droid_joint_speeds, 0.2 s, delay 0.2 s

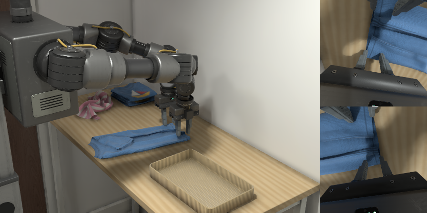R joints 80 4 -102 54 -71 0 58, 611 -91 34, 1 5 -100, 99 -13 0, 35. L joints 82 -13 -121 35 -64 21 46, 624 19 34, -1 -5 -100, -99 14 0, 34. Torso joints 793. Base. Camera -408 -1358 867, 53 74 -41, 81 -58 0

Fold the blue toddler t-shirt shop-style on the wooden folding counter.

[-0.02, -0.01, -0.01, -0.01, 0.02, -0.01, -0.01, 0.68, -0.02, 0.02, 0.01, 0.02, 0.02, -0.03, 0.00, 0.69, 0.000, 0.000, 0.000, 0.00]
